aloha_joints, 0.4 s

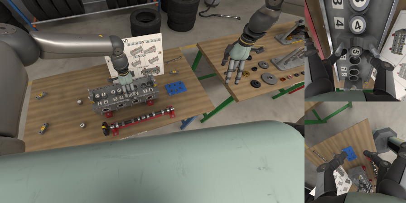R joints 122 65 -127 100 -80 11 -48, 492 -443 314, -1 0 -100, -99 17 1, 42, tips 0 -31 145, 23 103 129, 0 29 147, -23 102 129. L joints 90 17 -116 84 -64 2 -13, 549 86 148, 1 0 -100, 99 16 0, 42, tips 0 30 145, 23 -99 132, 0 -29 147, -23 -98 134. Torso joints 860. Base. Camera 118 -10 785, 44 -6 -90, -13 -99 0
[1.572, 0.291, -2.024, 1.467, -1.111, 0.040, -0.227, 0.33, 0.000, 0.030, 0.145, 0.023, -0.099, 0.132, 0.000, -0.029, 0.147, -0.023, -0.098, 0.134, 2.128, 1.132, -2.224, 1.746, -1.396, 0.200, -0.846, 0.33, 0.000, -0.031, 0.145, 0.023, 0.103, 0.129, 0.000, 0.029, 0.147, -0.023, 0.102, 0.129, 0.860, 0.000, 0.000, 0.000]

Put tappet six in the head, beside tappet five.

[1.582, 0.293, -2.018, 1.475, -1.121, 0.045, -0.221, 0.33, 0.000, 0.031, 0.145, 0.023, -0.102, 0.130, 0.000, -0.029, 0.147, -0.023, -0.102, 0.129, 2.128, 1.133, -2.224, 1.746, -1.396, 0.200, -0.846, 0.33, 0.000, -0.031, 0.145, 0.023, 0.102, 0.129, 0.000, 0.029, 0.147, -0.023, 0.102, 0.129, 0.860, 0.000, 0.000, 0.000]
